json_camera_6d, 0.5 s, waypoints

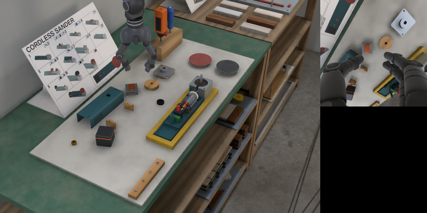R -87 -158 1807, 2 78 62, 100 -6 5, 54, tips 0 -39 177, 15 37 178, -15 37 178. Base. Camera 1158, 0 -77 -63
{"arm": {"position": [-0.087, -0.158, 1.807], "rotation": [-0.076, -0.620, 0.781, 0.997, -0.064, 0.046], "gripper": 0.054, "thumb": [0.000, -0.039, 0.177], "index": [0.015, 0.037, 0.178], "middle": [-0.015, 0.037, 0.178]}, "base": [0.000, 0.000, 0.000]}

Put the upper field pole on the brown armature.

{"arm": {"position": [-0.114, -0.106, 1.854], "rotation": [-0.126, -0.628, 0.768, 0.992, -0.082, 0.096], "gripper": 0.054, "thumb": [0.000, -0.039, 0.177], "index": [0.015, 0.037, 0.178], "middle": [-0.015, 0.038, 0.178]}, "base": [0.000, 0.000, 0.000]}
